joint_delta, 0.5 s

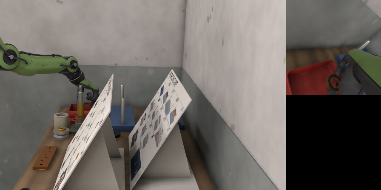R joints 28 9 56 -48 13, 635 -266 44, 0 0 -100, 97 -26 0, 21, tips 16 22 106, 17 71 107, 6 45 63, -11 42 57. Torso joints 886. Base. Camera -557 -1371 518, 80 55 -25, 57 -82 3

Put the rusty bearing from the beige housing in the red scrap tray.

R522495397583491485t501505499i501495498m500500500r500500500 B500500500
